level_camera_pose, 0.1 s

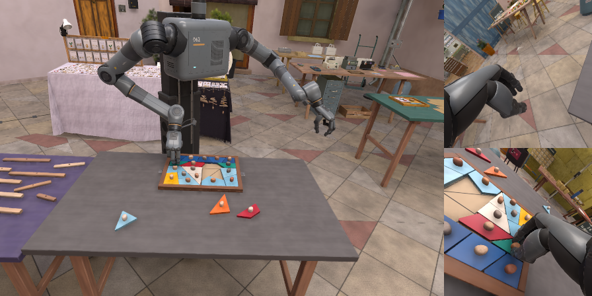R -173 638 995, 0 100 0, 0 0 -100, 8, tips 17 32 124, 24 57 125, 6 56 124, -13 42 57. L 548 523 1156, 1 100 -1, -85 1 53, 27, tips 17 -25 123, 25 -68 125, 6 -69 125, -13 -40 67. Base. Camera 674, 3 49 87, 100 -6 0
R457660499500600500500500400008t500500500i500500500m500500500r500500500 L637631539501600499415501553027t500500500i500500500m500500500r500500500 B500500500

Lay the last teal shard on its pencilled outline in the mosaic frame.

R457660499500600500500500400010t500499500i500501500m500501500r500499500 Li500499500m500499500r500500499
